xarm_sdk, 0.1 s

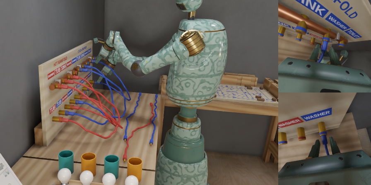R 608 -177 922, 53 1 -85, 0 -100 -1, 32. L 601 -89 1085, 57 -34 -75, 0 -91 42, 32. Base. Camera 182 1607 1460, 8 -94 -32, -99 -10 6
right.set_servo_cartesian([607.6, -176.7, 921.7, -179.4, -31.8, -0.2])
right.set_gripper_position(249)
left.set_servo_cartesian([601.0, -89.4, 1085.0, 150.9, -31.1, 16.3])
left.set_gripper_position(249)
base.move(0.0, 0.0, 0.0)

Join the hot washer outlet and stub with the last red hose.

right.set_servo_cartesian([585.1, -181.9, 939.0, -178.8, -32.2, -3.0])
left.set_servo_cartesian([583.0, -68.3, 1101.4, 151.3, -31.7, 19.1])
base.move(0.1, 0.0, 0.0)
